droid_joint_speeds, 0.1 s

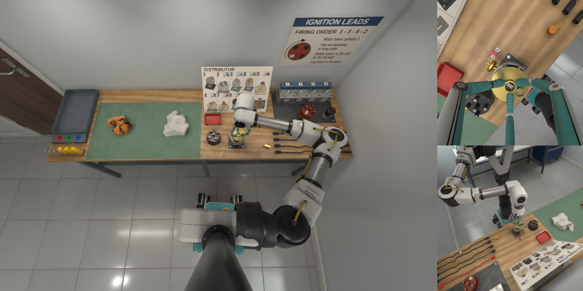R joints 78 38 -89 118 79 -89 -110, 500 -85 939, -1 0 -100, -99 -17 1, 23, tips 0 -18 199, 16 9 199, -16 9 199. Torso joints 423. Base. Camera 41 -3 1923, 36 3 -93, 6 -100 0

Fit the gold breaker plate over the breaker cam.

[-0.03, 0.00, -0.02, -0.02, -0.04, 0.03, -0.01, 0.95, 0.000, 0.000, 0.000, 0.000, 0.000, 0.000, 0.000, 0.000, 0.000, 0.000, 0.000, 0.000, 0.00]
